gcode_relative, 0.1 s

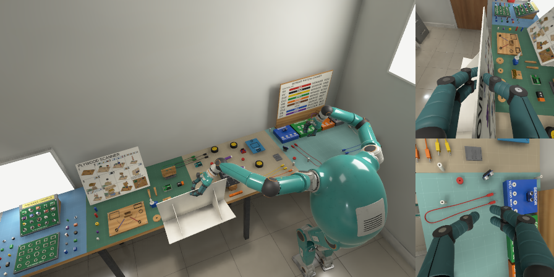R 499 -98 997, 25 30 -92, 97 -4 25, 18, tips 0 -18 145, 12 17 146, -12 17 147. L 253 844 1092, -2 78 -62, 100 4 1, 0, tips 0 4 144, 12 -12 146, -12 -7 146. Base. Camera -693 980 2305, 73 -20 -66, -33 -94 -8

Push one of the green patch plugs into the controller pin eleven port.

T2 G91 G1 X0.0 Y0.0 Z4.0
